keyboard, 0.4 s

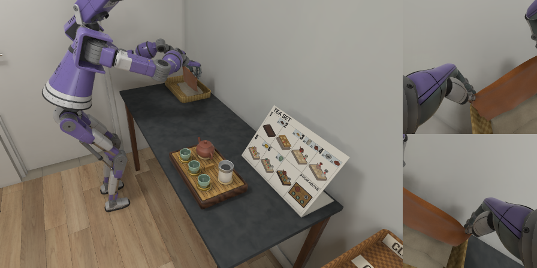R -10 720 1667, 21 97 10, 87 -23 43, 0, tips 15 44 125, 22 52 126, 3 49 125, -13 47 121. L -105 713 1851, 29 95 14, -84 32 -43, 0, tips 16 -41 125, 22 -52 126, 3 -46 123, -12 -47 122. Base. Camera 1636, 2 59 81, 100 -3 0

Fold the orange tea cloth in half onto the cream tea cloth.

R> d7 r24 w3 i1 q1 l2 L> d11 r22 w6 i1 q1 l3
